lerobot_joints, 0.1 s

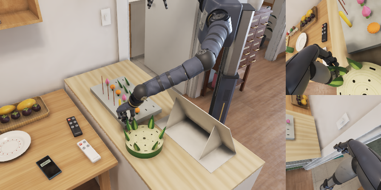R joints 145 56 -112 136 92 -78 78, 402 -181 455, 0 0 -100, 100 0 0, 96, tips 15 -12 123, 21 106 124, 4 106 125, -13 107 122, -28 104 102. L joints 70 71 -95 57 121 -44 -62, 527 593 115, -7 18 -98, -85 50 15, 6, tips 16 -36 124, 24 -57 125, 6 -57 125, -10 -41 61, -22 -40 55. Torso joints 823. Base. Camera 412 1485 959, 4 -80 -60, -100 -6 2
{"right_j1.pos": 144.6, "right_j2.pos": 55.9, "right_j3.pos": -112.1, "right_j4.pos": 135.8, "right_j5.pos": 91.6, "right_j6.pos": -77.9, "right_j7.pos": 77.9, "right_grip.pos": 100, "right_thumb_x.pos": 14.9, "right_thumb_y.pos": -12.0, "right_thumb_z.pos": 123.1, "right_index_x.pos": 21.1, "right_index_y.pos": 105.7, "right_index_z.pos": 124.2, "right_middle_x.pos": 3.9, "right_middle_y.pos": 106.2, "right_middle_z.pos": 125.3, "right_ring_x.pos": -12.5, "right_ring_y.pos": 106.7, "right_ring_z.pos": 121.6, "right_little_x.pos": -28.2, "right_little_y.pos": 104.4, "right_little_z.pos": 102.2, "left_j1.pos": 70.0, "left_j2.pos": 70.7, "left_j3.pos": -95.3, "left_j4.pos": 57.1, "left_j5.pos": 120.9, "left_j6.pos": -44.0, "left_j7.pos": -61.8, "left_grip.pos": 6, "left_thumb_x.pos": 15.7, "left_thumb_y.pos": -36.1, "left_thumb_z.pos": 123.9, "left_index_x.pos": 23.8, "left_index_y.pos": -56.8, "left_index_z.pos": 125.2, "left_middle_x.pos": 6.5, "left_middle_y.pos": -57.4, "left_middle_z.pos": 124.8, "left_ring_x.pos": -9.8, "left_ring_y.pos": -41.1, "left_ring_z.pos": 61.0, "left_little_x.pos": -21.6, "left_little_y.pos": -40.2, "left_little_z.pos": 55.1, "t1.pos": 822.5, "forward.pos": 0.0, "left.pos": 0.0, "turn_left.pos": 0.0}

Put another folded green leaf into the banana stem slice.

{"right_j1.pos": 144.6, "right_j2.pos": 55.9, "right_j3.pos": -112.1, "right_j4.pos": 135.8, "right_j5.pos": 91.6, "right_j6.pos": -77.9, "right_j7.pos": 77.9, "right_grip.pos": 100, "right_thumb_x.pos": 14.9, "right_thumb_y.pos": -11.9, "right_thumb_z.pos": 123.1, "right_index_x.pos": 21.1, "right_index_y.pos": 105.6, "right_index_z.pos": 124.3, "right_middle_x.pos": 3.9, "right_middle_y.pos": 106.2, "right_middle_z.pos": 125.3, "right_ring_x.pos": -12.6, "right_ring_y.pos": 106.7, "right_ring_z.pos": 121.6, "right_little_x.pos": -28.2, "right_little_y.pos": 104.3, "right_little_z.pos": 102.2, "left_j1.pos": 69.8, "left_j2.pos": 70.7, "left_j3.pos": -95.3, "left_j4.pos": 57.2, "left_j5.pos": 121.0, "left_j6.pos": -43.8, "left_j7.pos": -61.9, "left_grip.pos": 2, "left_thumb_x.pos": 15.6, "left_thumb_y.pos": -38.7, "left_thumb_z.pos": 123.1, "left_index_x.pos": 23.4, "left_index_y.pos": -55.5, "left_index_z.pos": 124.3, "left_middle_x.pos": 6.3, "left_middle_y.pos": -56.7, "left_middle_z.pos": 124.7, "left_ring_x.pos": -9.9, "left_ring_y.pos": -41.2, "left_ring_z.pos": 61.1, "left_little_x.pos": -21.3, "left_little_y.pos": -40.1, "left_little_z.pos": 55.1, "t1.pos": 822.5, "forward.pos": 0.0, "left.pos": 0.0, "turn_left.pos": 0.0}
